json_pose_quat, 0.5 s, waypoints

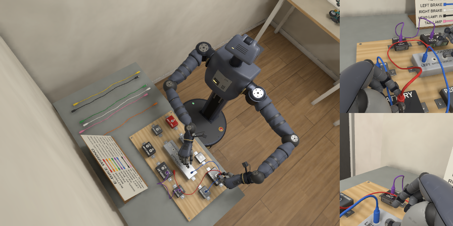R 630 232 100, 25 64 -73, 90 13 41, 10, tips 15 29 124, 15 65 126, 6 43 74, -10 40 66, -21 39 59. L 539 405 101, -8 -60 -79, -100 7 5, 0, tips 14 -37 122, 18 -58 124, 6 -45 63, -10 -42 56, -21 -38 54. Base. Camera 1057 255 1448, -38 -23 -89, -71 69 12
{"right": {"position": [0.630, 0.232, 0.100], "rotation": [0.100, -0.559, -0.744, -0.353], "gripper": 0.010, "thumb": [0.015, 0.029, 0.124], "index": [0.015, 0.065, 0.126], "middle": [0.006, 0.043, 0.074], "ring": [-0.010, 0.040, 0.066], "little": [-0.021, 0.039, 0.059]}, "left": {"position": [0.539, 0.405, 0.101], "rotation": [0.248, 0.653, -0.686, 0.202], "gripper": 0.000, "thumb": [0.014, -0.037, 0.122], "index": [0.018, -0.058, 0.124], "middle": [0.006, -0.045, 0.063], "ring": [-0.010, -0.042, 0.056], "little": [-0.021, -0.038, 0.054]}, "base": [0.000, 0.000, 0.000]}

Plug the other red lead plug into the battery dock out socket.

{"right": {"position": [0.626, 0.219, 0.139], "thumb": [0.015, 0.028, 0.125], "middle": [0.006, 0.044, 0.074], "ring": [-0.010, 0.041, 0.066], "little": [-0.021, 0.039, 0.058]}, "left": {"position": [0.542, 0.407, 0.261], "rotation": [0.182, 0.669, -0.680, 0.240], "thumb": [0.019, -0.058, 0.113], "index": [0.020, -0.036, 0.115], "middle": [0.006, -0.044, 0.063], "ring": [-0.011, -0.042, 0.056], "little": [-0.020, -0.038, 0.054]}}
